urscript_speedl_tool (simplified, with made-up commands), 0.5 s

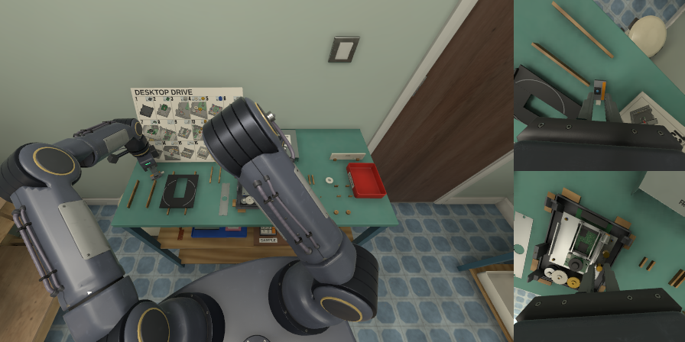R 39 683 425, 0 100 2, 86 -1 50, 16. L -410 684 488, 0 100 0, -57 0 82, 19. Base. Head -15 54. Camera 723, 0 81 58, 100 0 0

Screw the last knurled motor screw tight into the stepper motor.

right: speedl(in_tool([-0.001, 0.001, -0.021, 0.01, -0.03, -0.40]), a=5)
right: rq_move(218)
left: speedl(in_tool([0.000, 0.000, 0.000, 0.00, 0.00, 0.00]), a=5)
left: rq_move(210)
set_base([0.000, 0.000, 0.000])
set_head([0.00, 0.00])
